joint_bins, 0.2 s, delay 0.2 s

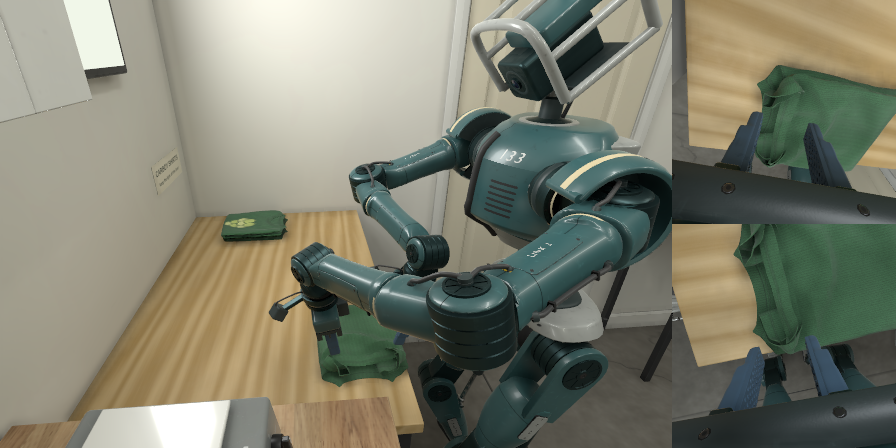R joints 76 -7 -98 97 -113 96 -78, 320 94 917, 19 -14 -97, 6 -99 15, 42. L joints 83 33 -100 90 -83 74 59, 456 109 916, -15 -16 -97, 8 -99 15, 43. Torso joints 450. Base. Camera 483 679 1458, -6 -90 -44, -100 7 -2

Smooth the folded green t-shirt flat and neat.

127 136 126 135 124 122 128 85 127 121 126 125 127 130 132 83 128 128 128 128
